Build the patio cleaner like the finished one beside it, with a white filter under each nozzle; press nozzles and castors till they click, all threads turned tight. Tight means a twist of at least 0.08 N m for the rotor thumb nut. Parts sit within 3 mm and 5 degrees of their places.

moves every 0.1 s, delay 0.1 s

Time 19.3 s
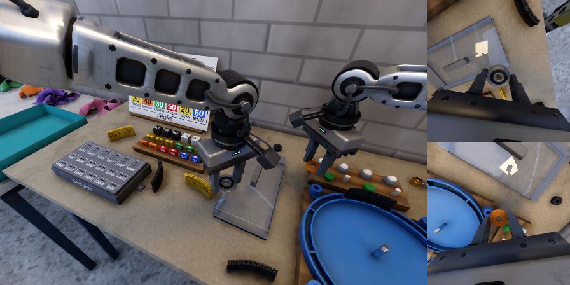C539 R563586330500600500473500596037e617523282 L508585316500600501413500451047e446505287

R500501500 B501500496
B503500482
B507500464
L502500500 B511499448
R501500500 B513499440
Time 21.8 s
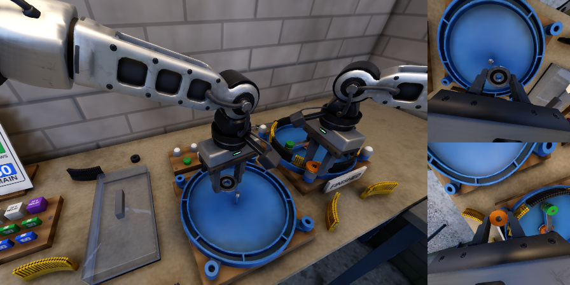C539 R564586330500600500473500596037e617523282 L508585316500600501413500451047e446505287

B500500489
R498500501 L499500500
hold
L499500500
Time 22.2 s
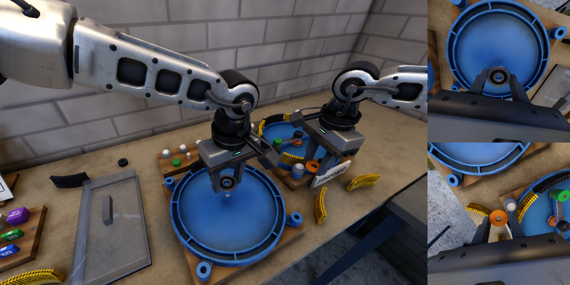C539 R563586330500600500473500596037e616523282 L508585316500600501413500451047e446505287

hold
hold
L503508500
L505516500
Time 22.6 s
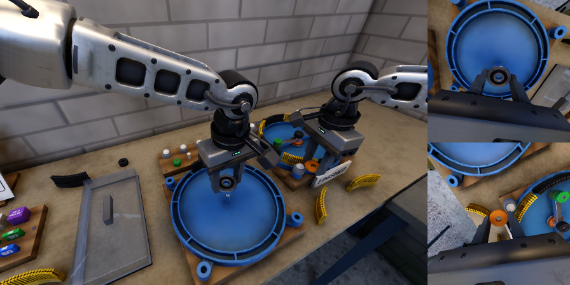C539 R563586330500600500473500596037e616523283 L508586316500600501413501451047e446505287

L504518500
L501515500
L500510500
L500505500
